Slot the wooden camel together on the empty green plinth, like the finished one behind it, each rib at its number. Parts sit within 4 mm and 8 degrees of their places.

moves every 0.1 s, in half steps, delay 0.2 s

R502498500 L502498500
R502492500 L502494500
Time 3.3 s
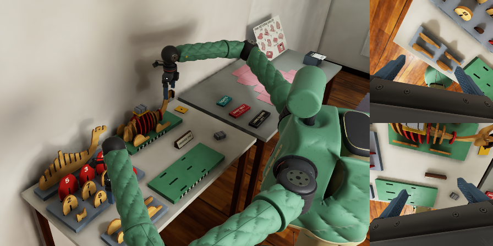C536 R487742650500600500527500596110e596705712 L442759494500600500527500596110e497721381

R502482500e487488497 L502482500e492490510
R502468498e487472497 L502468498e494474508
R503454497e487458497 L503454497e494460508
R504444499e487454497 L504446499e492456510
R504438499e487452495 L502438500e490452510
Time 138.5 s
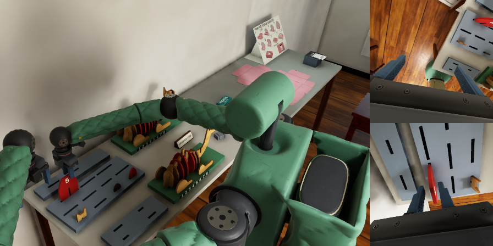C536 R379787540500600500581500441030e494725594 L380727459500600500547500588110e409688337

R504502499
hold
hold
hold
R502494502
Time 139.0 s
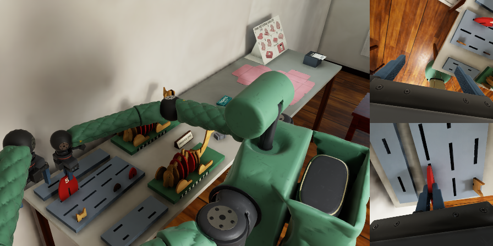C536 R379790540500600500581500442007e494726594 L380727459500600500547500588110e409688337

R502478502
R504460501
R507442503
R518432506498498500500
R551430515498492500500
R586436528500484500500
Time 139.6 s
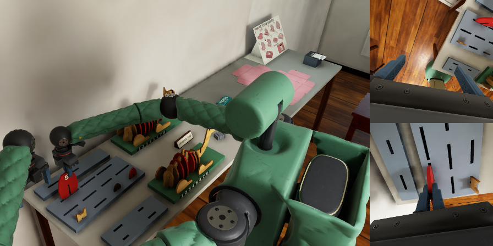C536 R380782540500600500581500442007e495721596 L380727459500600500547500588110e409688337

R611450537500474500500
R619458539500464500500
R619462537500458498500
R619462537500454498500
R619464537500450498500
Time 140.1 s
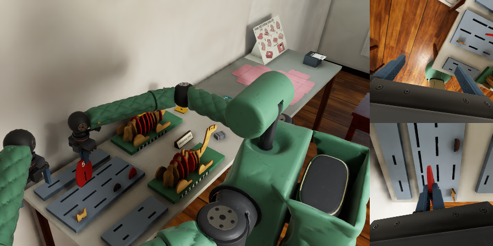C536 R404768548499600500592501462007e516715615 L380727459500600500547500588110e409688337

R619464539500450498500
R619464539500450498500
R622462540500450498500
R623462538498450498500
R619462539498452498500
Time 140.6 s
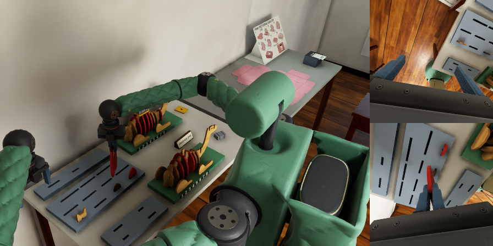C536 R435759558500600500600500505007e543709629 L380727459500600500547500588110e409688337

R619462539500450500500
R619464539500450500500
R619464537500452498500
R619462539500452498500
R619462537500454498500
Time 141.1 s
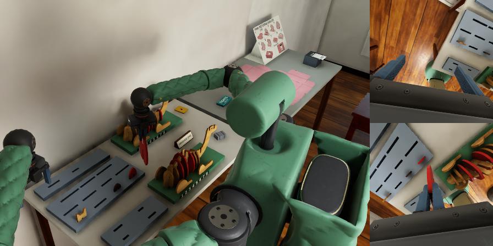C536 R466749568500600500588501548007e575703637 L380727459500600500547500588110e409688337

R617464537500458500500e625470500
R617466537500468500500e630470493
R608476533500478498500e618476488
R581496525500488498500
R548514514
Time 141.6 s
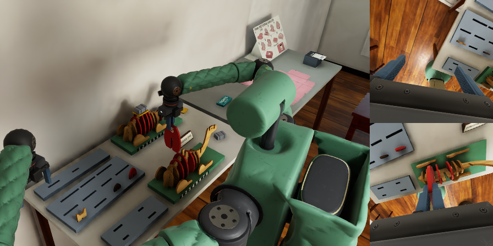C536 R496740578499600500566501575007e610695637 L380727459500600500547500588110e409688337

R517512504
R504504501
hold
hold
hold
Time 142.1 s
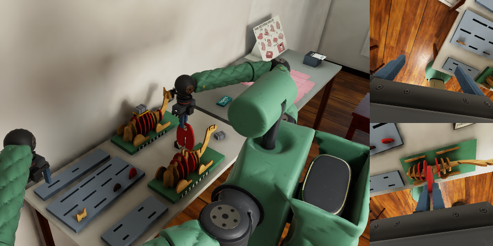C536 R504743581500600499563500578007e618694635 L380727460500600500547500588110e409688337

hold
R501496496
hold
R501496496500498500500
hold
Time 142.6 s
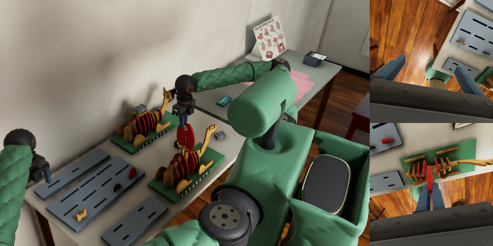C536 R505742580500600500563500577007e618694635 L380727459500600500547500588110e409688337

hold
hold
R500506498
R500516498502500500500
R500518498
R500514498
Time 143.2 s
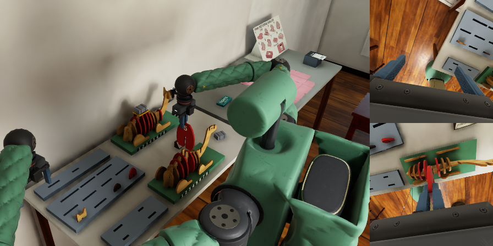C536 R505744580500600500563500578007e618695635 L380727459500600500547500588110e409688337

R502514498
R502518498
R502532498
R502548500
R502562500
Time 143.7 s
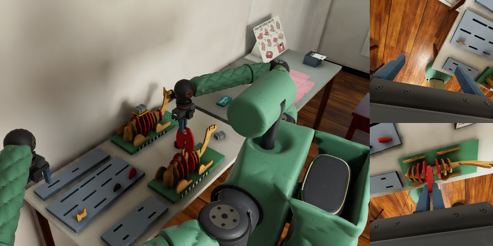C536 R504749580500600500563500578007e618696635 L380727459500600500547500588110e409688337

R502566498
R502568498
R502570498
R502568498
R502568498e480516502
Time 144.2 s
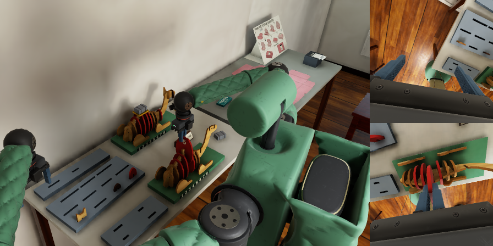C536 R504767580501600500563499578007e617701635 L380727459500600500547500588110e409688337

R502564498e480514502
R502554498e484520502
R501534496
R501516496
hold
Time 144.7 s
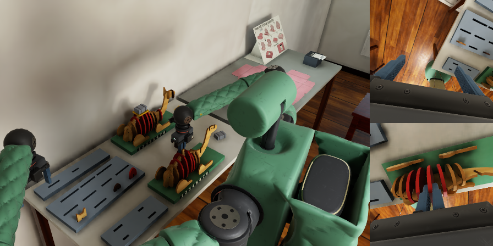C536 R505784580501600500563500578007e616705635 L380727460500600500547500588110e409688337

hold
hold
hold
hold
hold
R502496498
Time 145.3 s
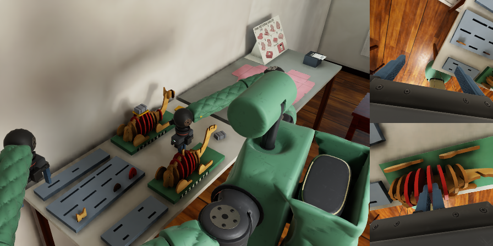C536 R505785580500600500562500578007e616705635 L380727459500600500547500588110e409688337

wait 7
R502496498500500500510
R502496498500500500509
hold
hold
hold
R500484498
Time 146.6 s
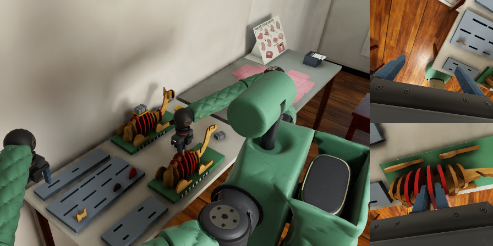C536 R505784580500600500562500578016e616705635 L380727459500600500547500588110e409688337

R500466498
R498444498
R493430495500504500500
R463452492498524498500
R428492490495544495500
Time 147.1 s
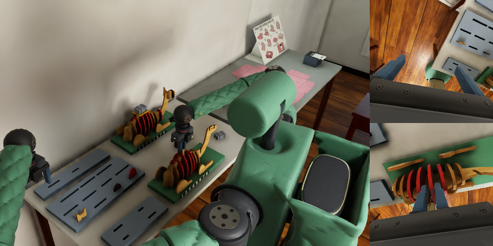C536 R504776580500600500563500578016e616703635 L380727460500600500547500588110e409688337

R411520487492560492500
R417532488490568492514e403534506
R424536489488572494500
R425536486487574499500
R425536486488576501500
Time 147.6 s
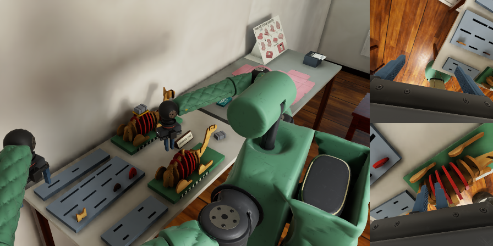C536 R486778578505600492591499541030e595710637 L380727460500600500548500588110e409688337

R426534488488574501500
R422536489486572503500
R420536489487570505500e451536491
R418538490489568507500e446538488
R418538490491560506500e444540486
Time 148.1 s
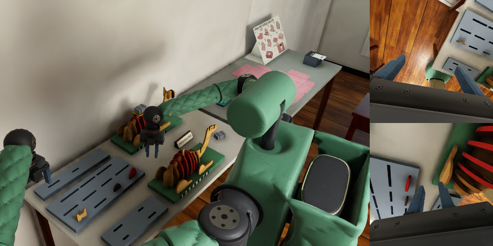C536 R465788575495598480597500475030e582720635 L380727459500600500547500588110e409688337

R435534492493540506500
R458526497497518505500
R483516498
hold
hold
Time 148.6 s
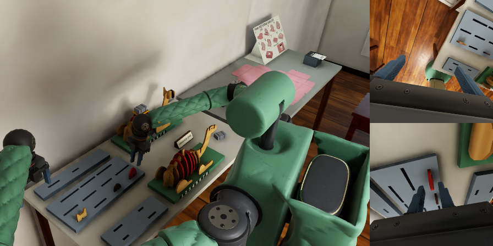C536 R448797574484596477581500441030e573727633 L380727459500600500547500588110e409688337

hold
hold
hold
R500498500
R500498502
hold
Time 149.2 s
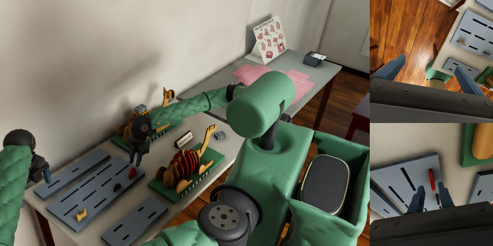C536 R447797573484596478581500441030e573727633 L380727459500600500547500588110e409688337

hold
hold
R503502497
R505506497500500498500
R503514497
R502520498
